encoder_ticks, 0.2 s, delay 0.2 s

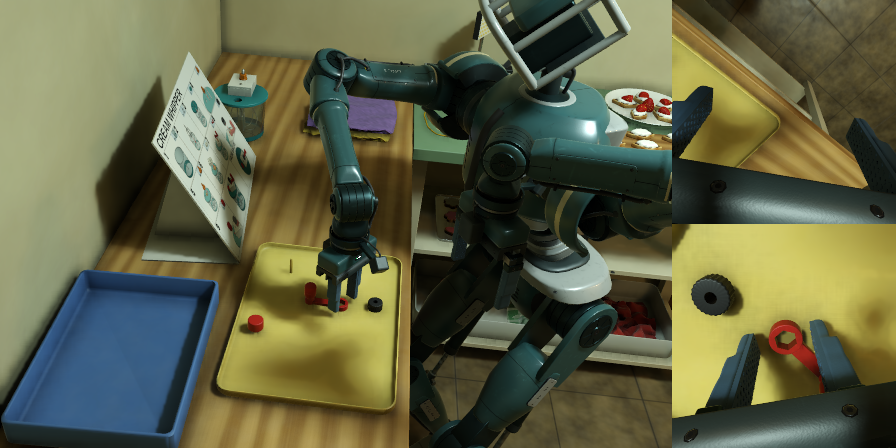R joints 104 4 -112 90 -76 69 -36, 424 41 887, 1 1 -100, 90 44 1, 42. L joints -9 126 31 125 -50 84 -135, 317 270 1090, 0 0 -100, 0 100 0, 110. Torso joints 354. Base. Camera 888 940 1758, -36 -74 -57, -92 39 7
3228,2099,769,3069,1188,2834,1633,42,1950,3486,2398,3467,1480,3003,517,110,354,0,0,2048

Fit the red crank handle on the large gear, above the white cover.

3218,2097,762,3066,1179,2824,1635,42,1950,3486,2398,3467,1480,3003,517,110,354,0,0,2048
